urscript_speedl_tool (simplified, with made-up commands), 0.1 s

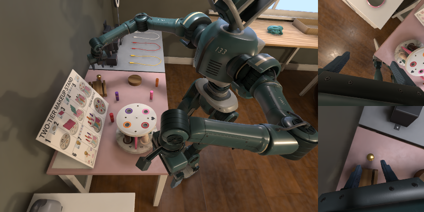R -354 712 971, -18 94 29, 83 -1 56, 52. L 58 512 218, 0 100 0, -45 0 89, 110. Base. Camera 836, 6 74 67, 100 -8 0

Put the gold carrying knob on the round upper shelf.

right: speedl(in_tool([0.011, 0.000, 0.129, -0.03, 0.04, 0.16]), a=5)
right: rq_move(135)
left: speedl(in_tool([0.000, 0.000, 0.000, 0.00, 0.00, 0.00]), a=5)
left: rq_move(0)
set_base([0.000, 0.000, 0.00])
